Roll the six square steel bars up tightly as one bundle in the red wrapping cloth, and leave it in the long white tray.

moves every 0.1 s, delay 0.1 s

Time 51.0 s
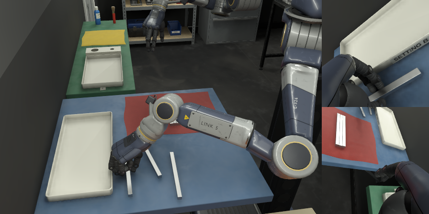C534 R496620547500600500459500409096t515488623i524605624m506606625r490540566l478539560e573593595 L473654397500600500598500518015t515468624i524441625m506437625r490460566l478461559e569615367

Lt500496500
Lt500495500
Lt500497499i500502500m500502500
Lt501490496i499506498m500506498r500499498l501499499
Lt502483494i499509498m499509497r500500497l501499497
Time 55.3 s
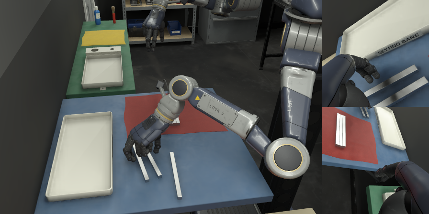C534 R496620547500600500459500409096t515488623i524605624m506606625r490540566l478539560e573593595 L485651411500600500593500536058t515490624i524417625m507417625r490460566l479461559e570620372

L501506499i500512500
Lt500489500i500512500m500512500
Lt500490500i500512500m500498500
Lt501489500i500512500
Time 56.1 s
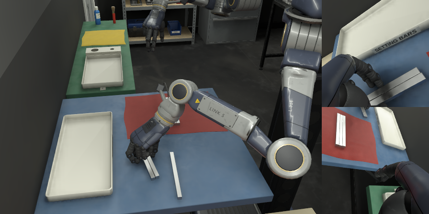C534 R496620547500600500459500409096t515488623i524605624m506606625r490540566l478539560e572593595 L485654411500600500593500536030t515477625i524437625m507427625r490460566l478461559e570621372

Li499510497m500511497r500500497
Lt502478493i499511496m500509497r500500497l500500498
L500501499l500500498
L500497499r500500497l500499498
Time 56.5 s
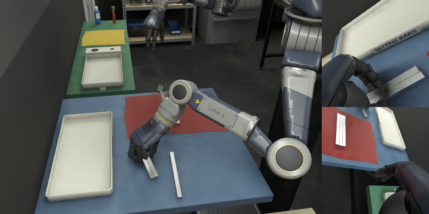C534 R496620547500600500459500409096t515488623i524605624m506606625r490540566l478539560e572593595 L485654411500600500593500536019t515471624i524438625m506437624r490460562l479460556e571621372

L501493499r500500497l501499498
L501488499l500499498
L501487500r500499497l500499498
Ll500500498
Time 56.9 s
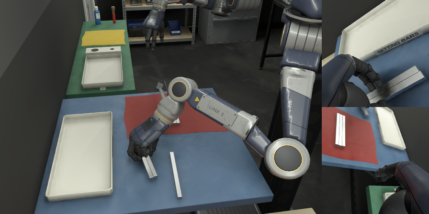C534 R495620547500600500459500409096t515488623i524605624m506606625r490540566l478539560e573593595 L485651410500600500593500536019t515471624i524438625m506437625r490460559l479459553e570620372

Ll500499498
Lr500499499
L501500500
Lt503479493r499498499
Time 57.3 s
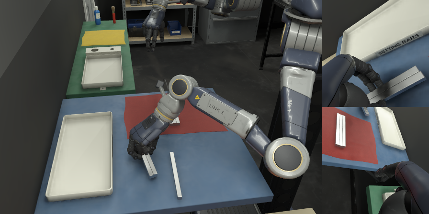C534 R496620547500600500459500409096t515488623i524605624m506606625r490540566l478539560e573593595 L485650411500600500593500536019t515471624i524438625m506437625r490459557l478458551e569620372

hold
hold
hold
hold
L501489499
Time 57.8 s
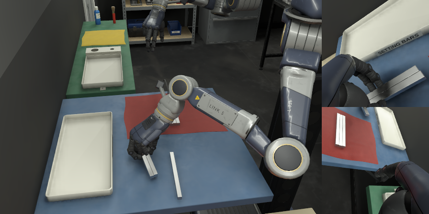C534 R496620547500600500459500409096t515488623i524605624m506606625r490540566l478539560e573593595 L485651411500600500593500536019t515471624i524438625m506437624r490457556l478458551e569620372

L503480498500501500500
L509479490500505500500
L517483479500510500500
L523493471500514500500e541492483
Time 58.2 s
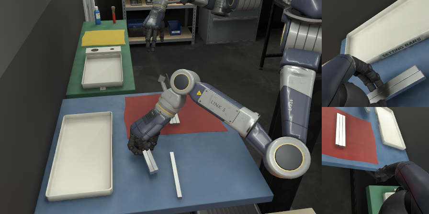C534 R495620547500600500459500409096t515488623i524605624m506606625r490540566l478539560e573593595 L486645409500600500594500533019t515471624i524438625m507437624r490457556l478458551e570618370

L525502468500516500500e549491486
L521505473500513500500e542492491
L515503481500509500500
L508501491500505500500
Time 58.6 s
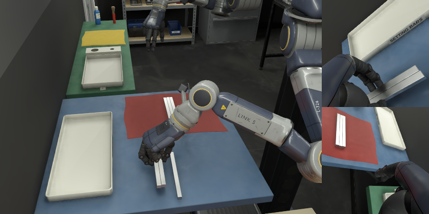C534 R496620547500600500459500409096t515488623i524605624m506606625r490540566l478539560e573593595 L495644397500600500599500515019t515471624i524438625m507437624r490457556l478458551e589615364

hold
hold
L501499500500500500500
hold
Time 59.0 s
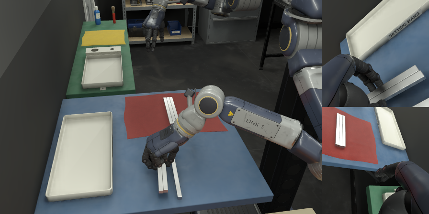C534 R496620547500600500459500409096t515488623i524605624m506606625r490540566l478539560e573593595 L497645394500600500600500508019t515471624i524438625m507437624r490457556l478458551e592614363

Lm499510496
L501498500
hold
L501503500t503475491i498513496m499511495
L501511500t503474490
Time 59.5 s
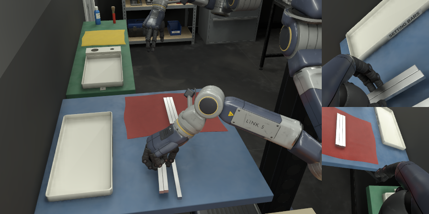C534 R496620547500600500459500409096t515488623i524605624m506606625r490540566l478539560e573593595 L497645394500600500600500508019t515472624i524438625m506437624r490457556l478458551e592614363

L501516500t503472490i497515495m500514494
L502517500m500514494
L502513500t501486496i499508497m500507497
L501505500t500500499i501500500m499500500
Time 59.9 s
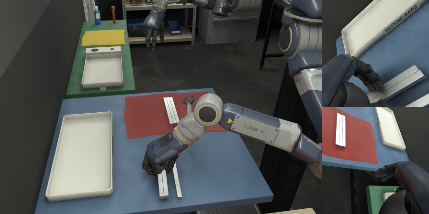C534 R496620547500600500459500409096t515488623i524605624m506606625r490540566l478539560e573593595 L497652394500600500600500508018t515471624i523438625m507438625r490457556l478458551e595617366

Lt500501500i501498500m499498500
L501499500t500502500i500497500m499497500
Lt500503500i500496500m500496500
hold
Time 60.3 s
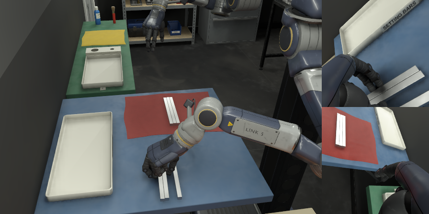C534 R496620547500600500459500409096t515488623i524605624m506606625r490540566l478539560e573593595 L497654394500600500600500508023t515474624i524436625m505436625r490457556l478458551e595617366

hold
Lt499500500i500497500m500498500r500500503l500502504
L501497500t500501500i500496500m500497500r500501504l500501503
L501492500r500502507l501502506
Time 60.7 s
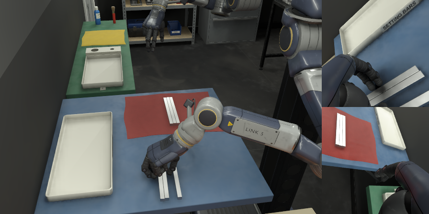C534 R496620547500600500459500409096t515488623i524605624m506606625r490540566l478539560e573593595 L497654394500600500600500508028t515476624i524433625m506433625r490457556l478458551e595617366

L502488500t500508500i500491500m501491500r500501504l501500503
L503488500t500516500i500484500m501484500r500499503l500500503
L506491500t500518500i500482500m500482500r500500502l500500502
L512496501m500487500r500500502
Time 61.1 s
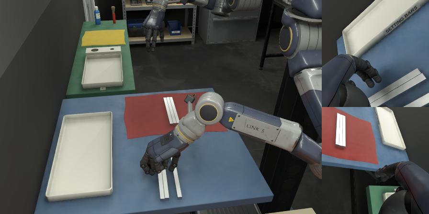C534 R496620547500600500459500409096t515488623i524605624m506606625r490540566l478539560e573593595 L498650394500600500600500508039t515480624i524426625m506427625r490459562l479460556e594616365

L513501501t500506500
L508504500r500500501l501500501
L504508501r500501501
L502511500
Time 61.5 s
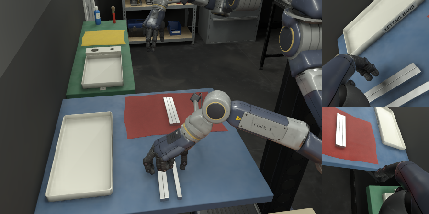C534 R496620547500600500459500409096t515488623i524605624m506606625r490540566l478539560e573593595 L502649394500600500600500508070t515496624i524411625m506411625r490459564l478460558e599616366

L501511500t500489500i500509500m500509500r500501501l500501501e502500501
L501508499t500486500i500512500m500512500
L501504499t500487500i500512500m500512500
L501501500t500489500i500512500m500512500
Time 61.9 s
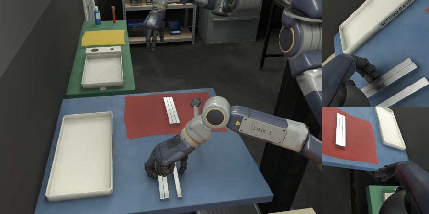C534 R496620547500600500459500409096t515488623i524605624m506606625r490540566l478539560e573593595 L502654394500600500600500508056t515488624i524418625m506418625r490460566l479461560e600617367

Lt500496500i499501500m500501500
Lt501486498i499504499m500504499r500500498l501499498
Lt502477494i499507498m500506497r500500497
Lt502475494i499510498m500509497l501500497
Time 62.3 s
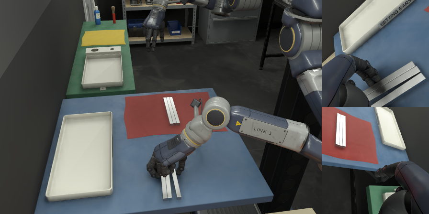C534 R496620547500600500459500409096t515488623i524605624m506606625r490540566l478539560e573593595 L502654394500600500600500508043t515482624i523425625m506424625r490460565l479461559e600617367

Lt502477493i499515497m499515496r500500497l501500497
Li499516497m499515496r500500497
Lt502478493l500500498
Lt502477493m500514496r500500497l500500498
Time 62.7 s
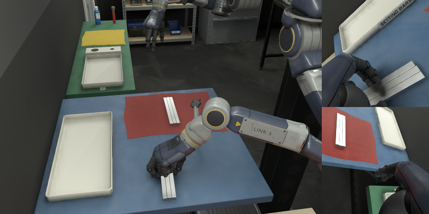C534 R496620547500600500459500409096t515488623i524605624m506606625r490540566l478539560e572593595 L502654394500600500600500508031t515473623i523428625m506428624r490460562l479461556e600617367

Lt502476492l500500498
L501500500r500499497l500499498
hold
hold
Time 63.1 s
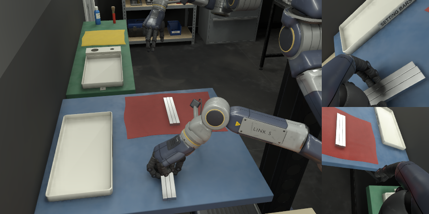C534 R496620547500600500459500409096t515488623i524605624m506606625r490540566l478539560e573593595 L502654394500600500600500508030t515474623i524429625m506428624r490460558l479460553e600617367

Lr500499498l500499498
hold
Lr500499499
Lr499498499l500499499
L501497500l500499500
L502488500
L501476502
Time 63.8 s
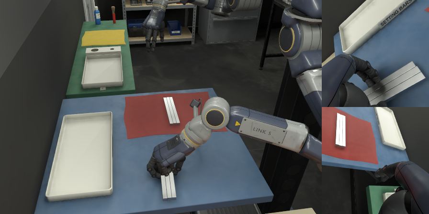C534 R496620547500600500459500409096t515488623i524605624m506606625r490540566l478539560e573593595 L502654394500600500600500508030t515474623i524429625m506428625r490458556l478458551e600617367

L501465508
L502463520
L504476540e471502498
L505492557e463510507
